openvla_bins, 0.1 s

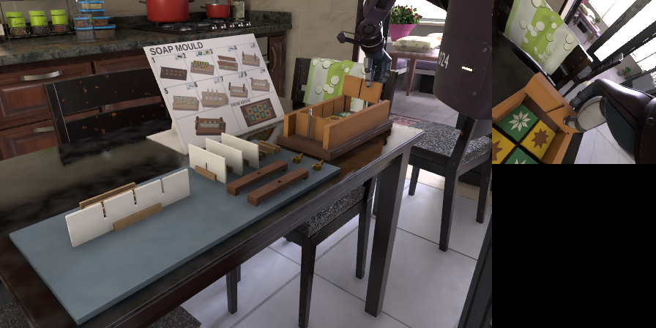R 375 -245 1156, 0 92 38, 64 -29 71, 8, tips 13 26 105, 18 46 106, 3 46 105, -10 44 103, -23 42 92. Base. Camera 1166, -1 -91 -42

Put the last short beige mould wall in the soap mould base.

129 129 128 128 127 128 0 128 128 128 128 128 128 128 128 128 128 128 128 128 128 128 128 128 128
